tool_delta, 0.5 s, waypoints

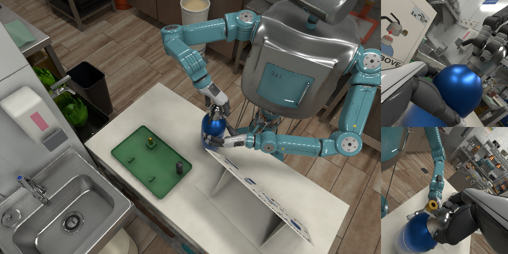R 109 782 594, 1 100 0, 81 -1 -58, 40, tips 15 19 124, 24 74 125, 7 75 125. L 113 892 588, -68 12 72, 73 -1 69, 94, tips 15 10 124, 21 -100 125, 4 -99 127. Camera 1030, 1 83 55, 100 -2 0

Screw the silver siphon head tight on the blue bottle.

R500500501499499572486t502526494i498488498m500488497 L499500500500500500485t497462503i500521503m501517500
